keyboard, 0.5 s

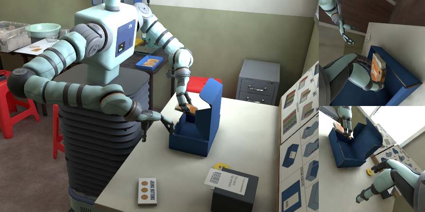R 2 550 833, 24 97 4, 95 -24 18, 78, tips 13 -6 105, 18 85 106, 3 85 105. L 124 575 1081, 44 88 -15, 33 0 94, 52, tips 14 -9 105, 18 -75 106, 4 -71 105. Base. Camera 1462, 1 47 88, 100 -2 0

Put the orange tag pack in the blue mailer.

R> x1 L> d10 f35 s83 e1 x15
